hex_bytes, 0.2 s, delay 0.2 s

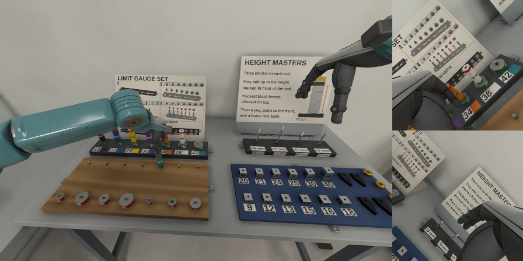R 273 160 319, 0 100 0, -5 0 100, 96, tips 15 -12 123, 21 106 124, 4 106 125. L -124 362 414, 1 100 1, -9 1 -100, 24, tips 15 -20 124, 15 -74 125, 6 -43 74. Base. Camera 463, 0 59 81, 100 0 0

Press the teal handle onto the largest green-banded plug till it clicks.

8008008008008008000008008008008008008008008008007FA809804800800800C08800800800800800800800800800800800800
